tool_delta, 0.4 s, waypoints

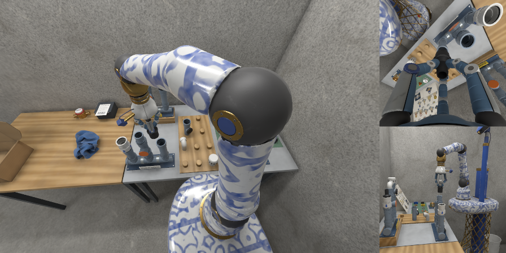R -156 449 353, 0 100 1, -40 0 92, 15, tips 0 -16 147, 13 8 147, -13 9 146. Base. Camera 796, 0 78 62, 100 0 0

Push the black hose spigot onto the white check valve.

R590543480500501500486t500516492i481487487m517488489 B500500500
